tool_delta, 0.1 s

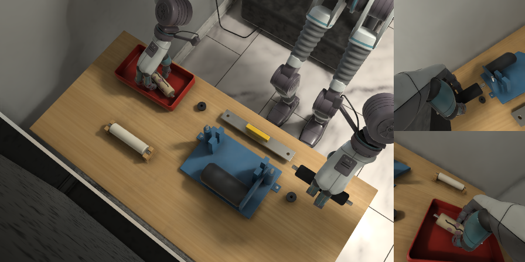R -204 1115 656, -1 100 -1, -78 -1 -63, 32, tips 22 31 153, 30 83 155, 5 84 154. L 251 971 252, 0 100 0, 61 0 80, 28, tips 21 -33 153, 30 -81 154, 5 -82 154. Base. Camera 1142, -6 92 38, 100 7 0

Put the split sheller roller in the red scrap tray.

R499499490500500500508t500495500i500506500m500505500 L500500499500500500485t501481495i500510497m500507497 B500500500
